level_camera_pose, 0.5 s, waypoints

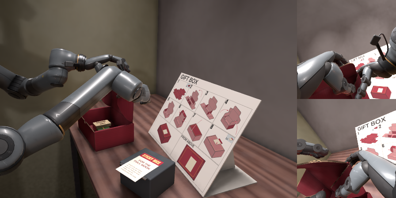R -66 243 840, -49 47 74, 86 9 51, 79, tips 17 -4 123, 28 91 125, 6 91 125, -17 91 121. L -110 166 824, 70 71 2, -65 65 -38, 62, tips 17 -7 124, 27 -86 124, 6 -86 125, -16 -86 121. Base. Camera 429, 0 29 96, 100 -2 0
R483561460451547574586509551079t500500500i500500500m500500500r500500500 L473541456570571502435565462062t500500500i500500500m500500500r500500500 B500500500

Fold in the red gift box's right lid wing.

R487561451453549574585503552078t501501501i500499500 L467538455566575500431561460062i500501500m500499499
